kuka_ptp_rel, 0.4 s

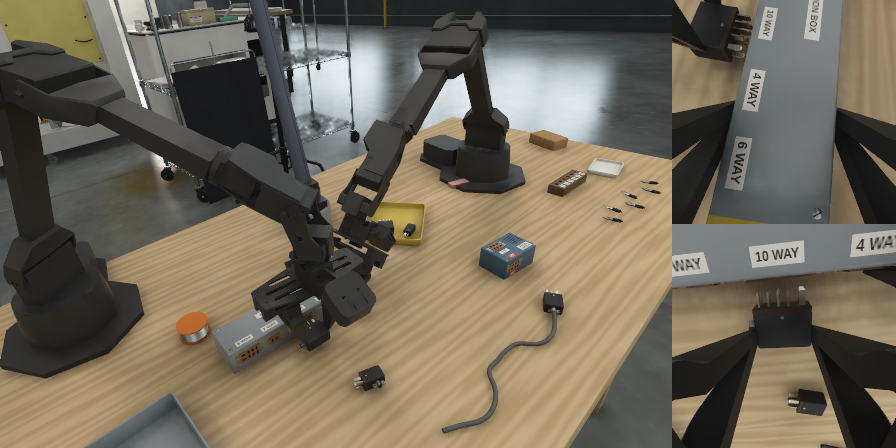R joints 49 20 100 0 61 43, 335 -155 38, 0 0 -100, -10 99 0, 38. L joints 70 35 87 11 20 164, 255 -102 27, 15 -62 -77, -97 -24 -1, 62. Camera 724 -309 464, -76 39 -52, 50 86 -7

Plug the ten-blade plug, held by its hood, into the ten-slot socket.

R: PTP_REL {A1 0.37, A2 -0.08, A3 0.03, A4 -0.44, A5 0.26, A6 -0.49}
R: GRIP(33.1)
L: PTP_REL {A1 -0.01, A2 0.03, A3 -0.04, A4 0.19, A5 -0.01, A6 -0.22}
L: GRIP(57.1)
